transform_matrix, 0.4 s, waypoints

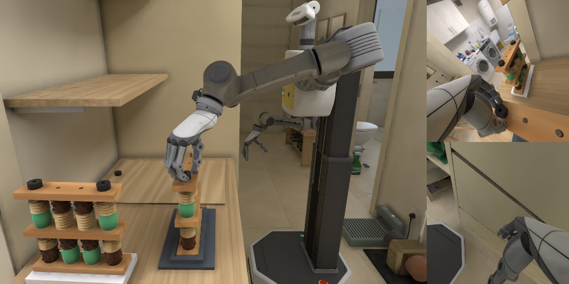R 222 -246 792, -38 0 -93, 93 2 -38, 104, tips 9 -10 133, 25 112 135, 7 113 135, -11 113 131. L 524 732 1120, 0 0 -100, -69 -72 0, 33, tips 14 -26 134, 25 -76 136, 6 -75 135, -12 -76 131. Base. Camera 446 1361 1400, 2 -95 -31, -100 -2 -1
right matrix: -0.016 0.926 -0.377 0.222 1.000 0.016 -0.005 -0.246 0.002 -0.377 -0.926 0.792; gripper: 0.104; thumb: 0.009 -0.010 0.133; index: 0.025 0.112 0.135; middle: 0.007 0.113 0.135; ring: -0.011 0.113 0.131
left matrix: 0.721 -0.693 -0.003 0.524 -0.693 -0.721 -0.004 0.732 0.001 0.005 -1.000 1.120; gripper: 0.033; thumb: 0.014 -0.026 0.134; index: 0.025 -0.076 0.136; middle: 0.006 -0.075 0.135; ring: -0.012 -0.076 0.131
base: 0.000 0.000 0.000

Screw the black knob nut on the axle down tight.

right matrix: -0.014 0.929 -0.370 0.223 1.000 0.014 -0.004 -0.246 0.001 -0.370 -0.929 0.792
left matrix: 0.999 0.037 0.000 0.526 0.037 -0.999 0.001 0.732 0.000 -0.001 -1.000 1.120; index: 0.025 -0.075 0.136
base: 0.000 -0.001 0.000
